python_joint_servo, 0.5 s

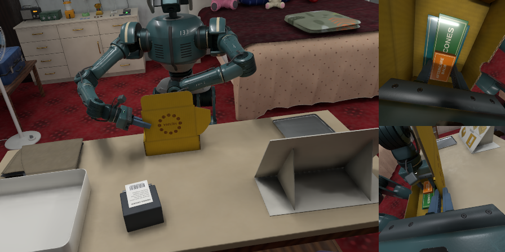R joints 65 32 -68 70 128 -73 -80, 517 -54 952, -21 85 -47, 97 24 0, 6. L joints 85 23 -104 101 81 -76 4, 411 48 845, 1 0 -100, -97 -23 -1, 44. Torso joints 387. Base. Camera 1601 301 1593, -85 -15 -51, -12 99 -8
right.servo_j([1.143, 0.566, -1.182, 1.217, 2.235, -1.282, -1.396])
right.gripper.move(0.006)
left.servo_j([1.476, 0.395, -1.808, 1.770, 1.419, -1.320, 0.063])
left.gripper.move(0.044)
torso.move(0.387)
base.move(0.000, 0.000, 0.000)

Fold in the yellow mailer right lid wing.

right.servo_j([1.142, 0.568, -1.182, 1.219, 2.234, -1.279, -1.394])
right.gripper.move(0.007)
left.servo_j([1.522, 0.332, -1.744, 1.737, 1.485, -1.390, 0.075])
left.gripper.move(0.059)
